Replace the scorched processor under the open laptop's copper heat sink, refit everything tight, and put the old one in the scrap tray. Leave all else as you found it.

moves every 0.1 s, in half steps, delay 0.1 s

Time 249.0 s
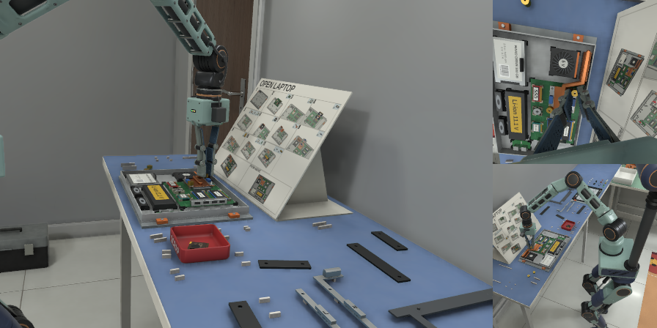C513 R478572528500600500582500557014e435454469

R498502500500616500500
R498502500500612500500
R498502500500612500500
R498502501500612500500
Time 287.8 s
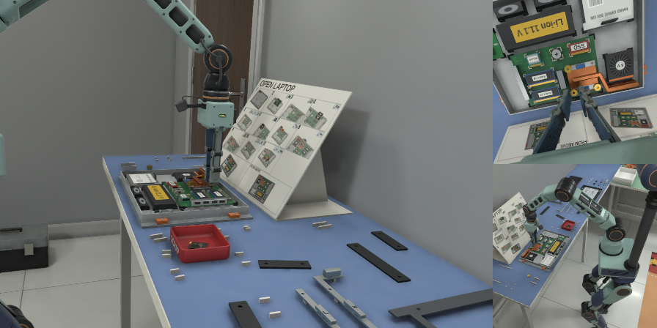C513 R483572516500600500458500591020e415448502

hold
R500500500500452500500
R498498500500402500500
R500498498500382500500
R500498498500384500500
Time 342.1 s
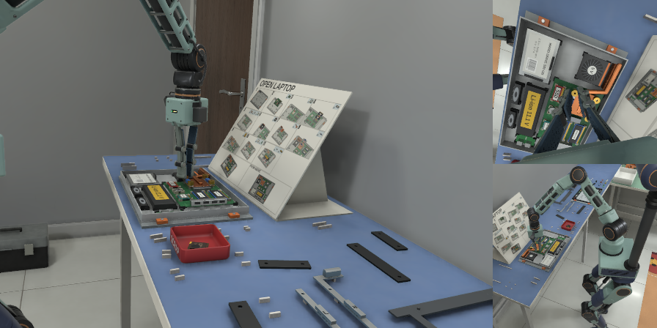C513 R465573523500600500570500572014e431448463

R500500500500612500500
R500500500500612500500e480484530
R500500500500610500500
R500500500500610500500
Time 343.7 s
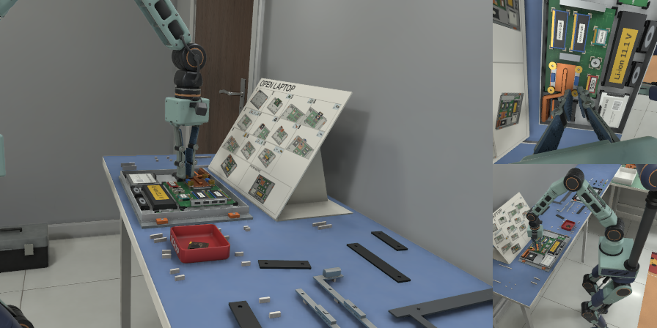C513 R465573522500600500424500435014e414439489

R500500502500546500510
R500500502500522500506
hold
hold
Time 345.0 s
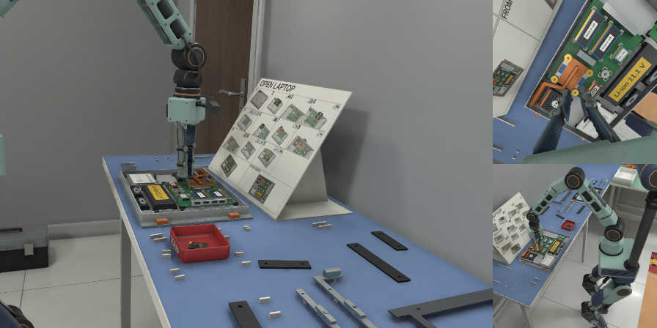C513 R465572522500600500489500401020e418440483

R500500500500390500500
R500502500500390500500
R500502500500390500500e524510465
R500500498500390500500
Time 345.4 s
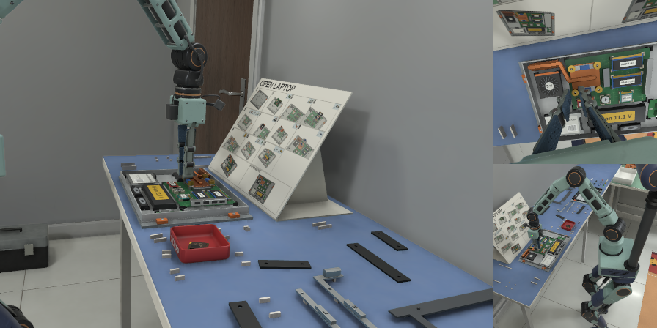C513 R465572523500600500567500426020e422441476

R500500498500392498500
R500500500500390498500
R498500501498390500500
R500500500498390500500e525520465
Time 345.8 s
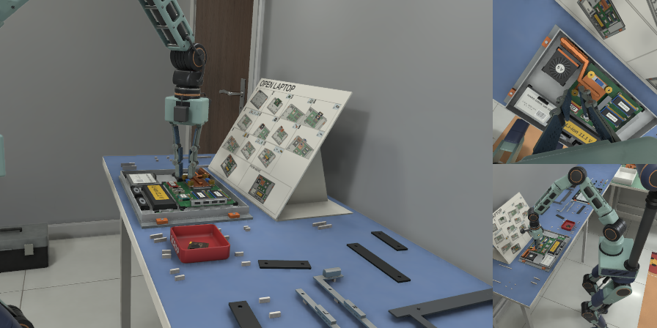C513 R465572522500600500600500499020e426444469

R500502500500388500500
R500500498500390500500
R500500500500390500500
R500500500500388500500
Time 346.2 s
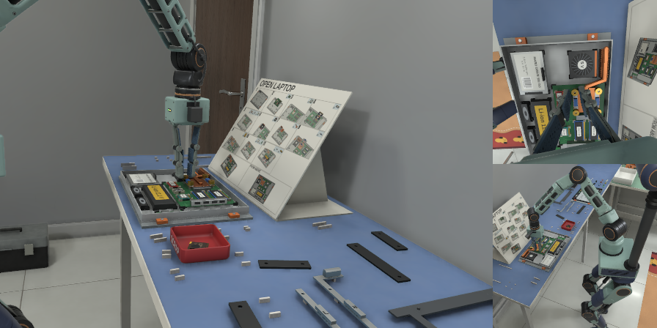C513 R465572522500600500568500573020e432448462

R500502498500390500500
R500502500500388500500
R500504500500392500500e522530471
R500504500500420500500
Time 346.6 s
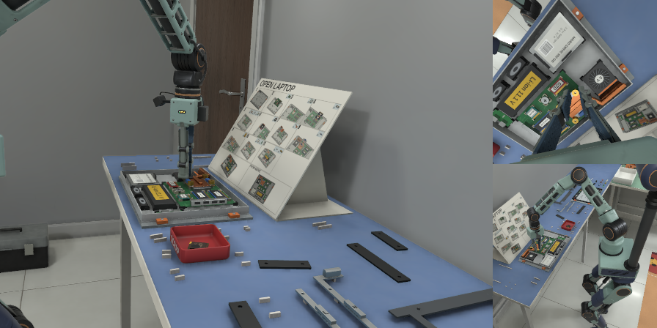C513 R465572523500600500492500600020e436454455

R500502500500452500480
R500502502500480500500
R500502500
R500500500500500500500
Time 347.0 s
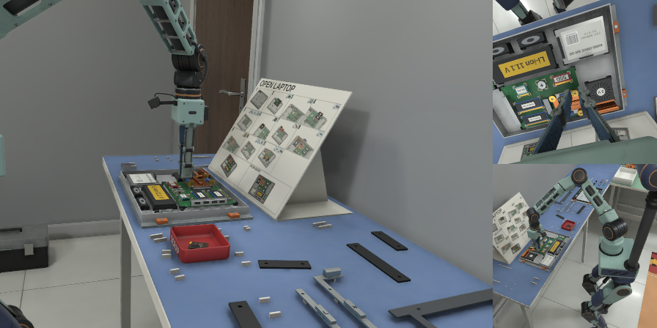C513 R465573523500600500461500592015e437456454

hold
hold
hold
hold
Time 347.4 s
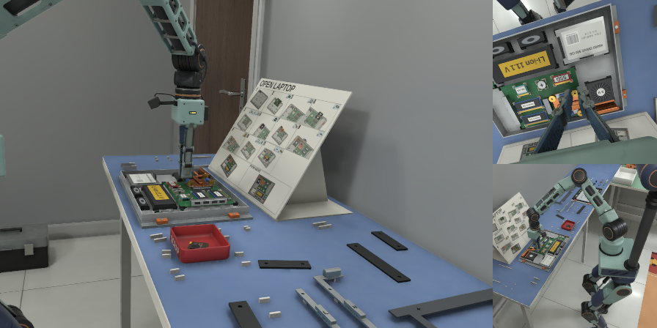C513 R465573523500600500461500592014e437456454

R500500500500548500500
R500500500500594500500e484478521
R500500500500612500500
R500500500500612500500
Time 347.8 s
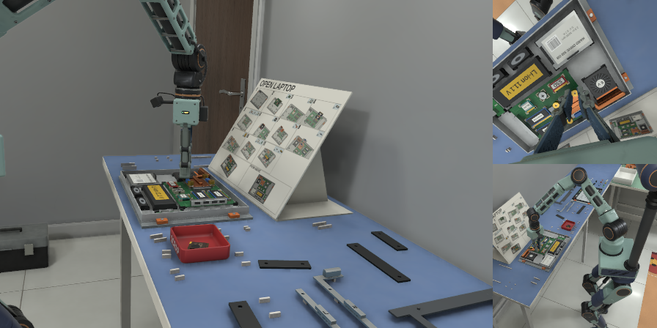C513 R465573523500600500505500600014e435453456

R500500500500614500500
R500500500500614500500
R500500500500614500500e480480528
R500500500500614500500
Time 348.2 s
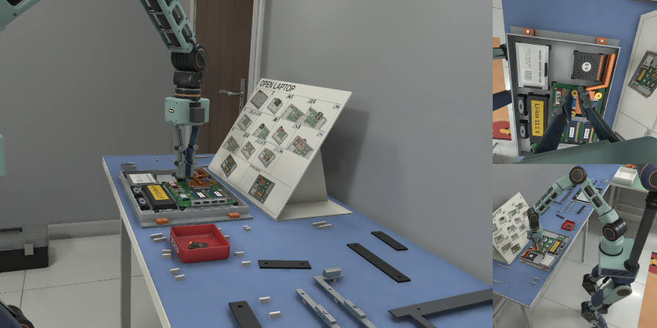C513 R465573523500600500585500552014e430447465

R500500500500612500500
R500500500500614500500
R500500500500614500500
R500500500500612500500
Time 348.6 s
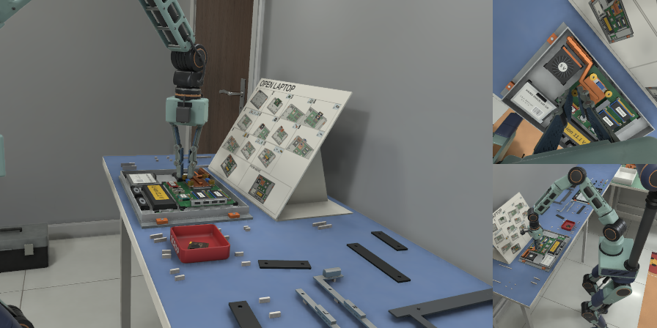C513 R465573523500600500598500481014e426444470

R500500500500614500500
R500500500502612500500e483492527
R500500500502612500500
R500500500502616500500
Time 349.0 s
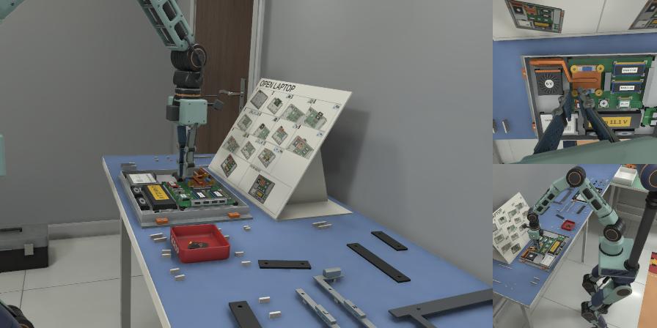C513 R465573522500600500541500409014e420441479

R500500500500614500500
R500500502500612500500
R500500502502614500500
R500500502502608500500
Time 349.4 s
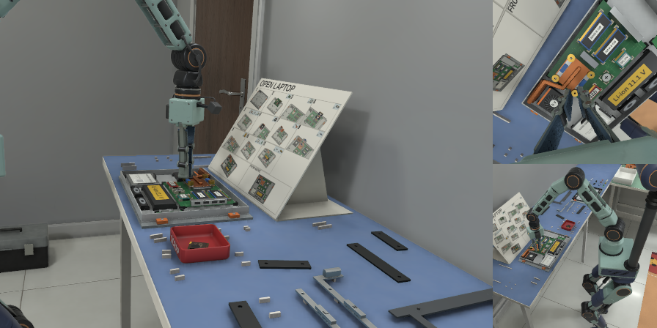C513 R465573522500600500459500409014e415439487

R500500502502582500500
R500500502500548500500e496500507
R500500502500524500500
hold
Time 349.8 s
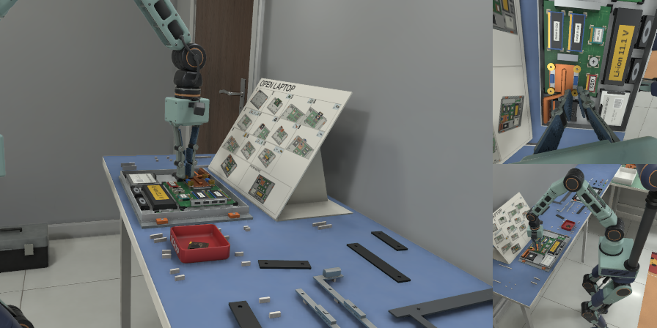C513 R465573522500600500425500434014e414439489

hold
R500500502500502500510
R500500502500502500508
hold
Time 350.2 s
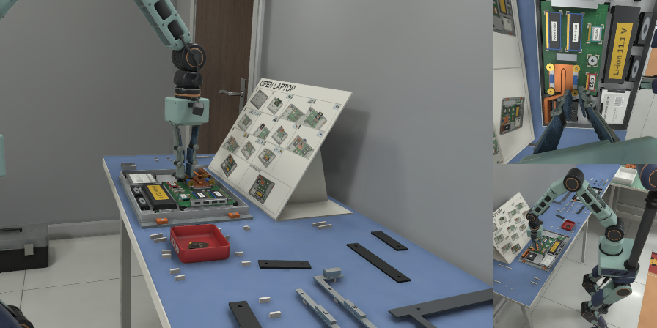C513 R465573523500600500424500435023e413439490

hold
hold
hold
R500486500
R500470500500500500518
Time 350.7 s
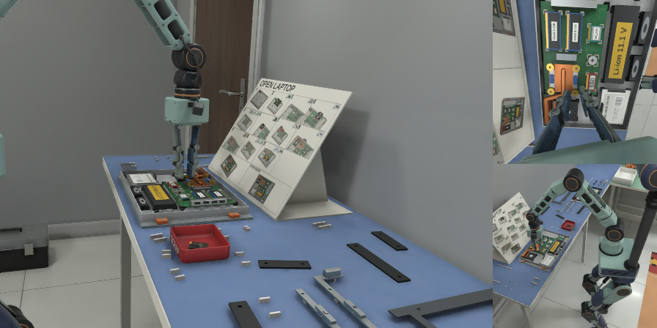C513 R465572523500600500424500435022e413439489

R500446500
R499428498
R495414486
R489412470
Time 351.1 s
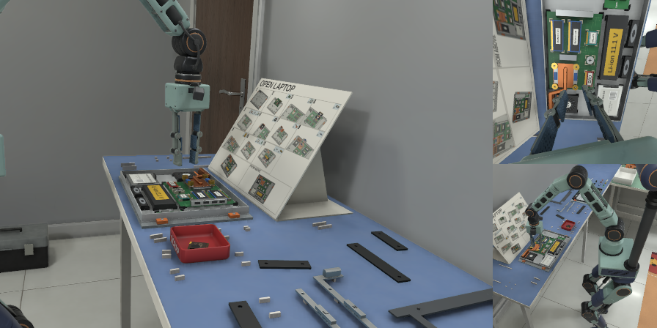C513 R465560522500600500424500435040e406432485

R482432450
R479458439
R482482448
R488494466
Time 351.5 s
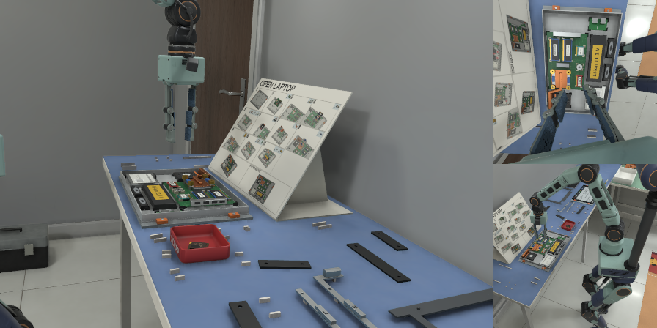C513 R462547513501600500424501435040e399426478

R494500484
R498500493
hold
hold
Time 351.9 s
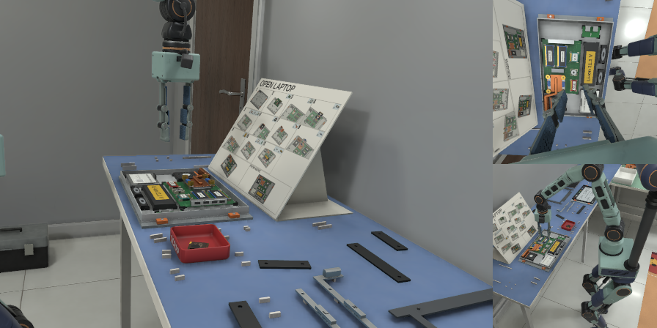C513 R460546508500600500424500435040e397424475

hold
hold
hold
hold
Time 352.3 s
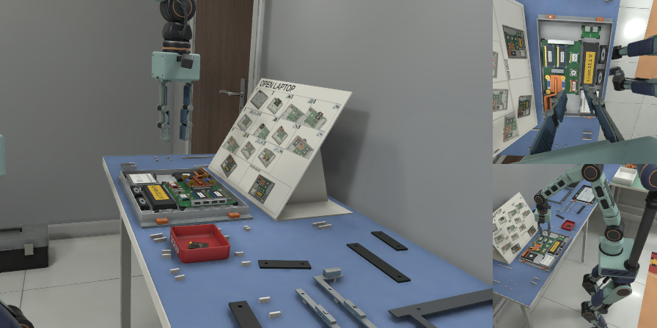C513 R460546508500600500424500435040e397424475

hold
hold
hold
hold
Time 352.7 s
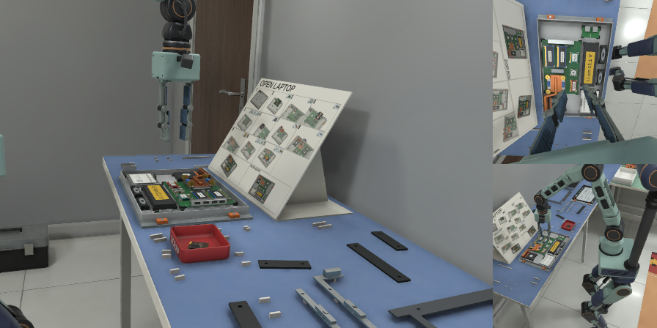C513 R460546508500600500424500435040e397424475

done
